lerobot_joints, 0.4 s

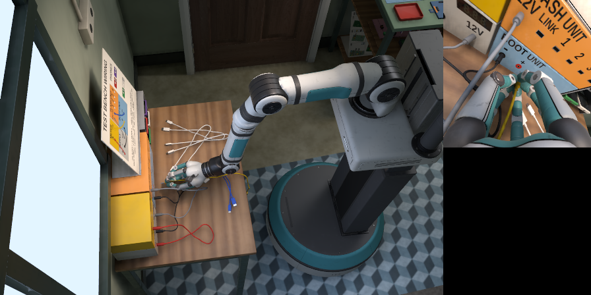R joints -5 81 88 3 -56 107, 757 44 839, 92 3 -40, -10 -95 -28, 5, tips 0 -11 146, 12 -4 146, 7 9 146, -6 8 146, -9 -2 146. Torso joints 849. Base. Camera 628 781 2360, -5 -49 -87, -99 11 0
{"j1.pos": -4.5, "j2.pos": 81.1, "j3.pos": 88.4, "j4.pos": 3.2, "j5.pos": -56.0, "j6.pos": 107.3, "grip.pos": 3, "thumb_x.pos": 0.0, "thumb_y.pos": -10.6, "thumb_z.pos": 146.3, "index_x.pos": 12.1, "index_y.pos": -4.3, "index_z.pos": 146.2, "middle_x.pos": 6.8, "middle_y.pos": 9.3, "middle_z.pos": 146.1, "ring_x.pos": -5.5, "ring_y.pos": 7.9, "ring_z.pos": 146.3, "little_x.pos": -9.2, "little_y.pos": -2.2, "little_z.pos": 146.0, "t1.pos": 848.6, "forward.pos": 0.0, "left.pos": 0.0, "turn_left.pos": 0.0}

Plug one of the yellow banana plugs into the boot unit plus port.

{"j1.pos": -4.5, "j2.pos": 85.5, "j3.pos": 81.1, "j4.pos": 3.3, "j5.pos": -53.3, "j6.pos": 106.9, "grip.pos": 0, "thumb_x.pos": 0.0, "thumb_y.pos": 2.0, "thumb_z.pos": 138.9, "index_x.pos": -4.2, "index_y.pos": 2.2, "index_z.pos": 135.6, "middle_x.pos": -3.5, "middle_y.pos": -5.2, "middle_z.pos": 135.1, "ring_x.pos": 5.2, "ring_y.pos": -7.1, "ring_z.pos": 134.4, "little_x.pos": 7.8, "little_y.pos": 2.3, "little_z.pos": 134.4, "t1.pos": 848.6, "forward.pos": 0.3, "left.pos": 0.0, "turn_left.pos": 0.0}
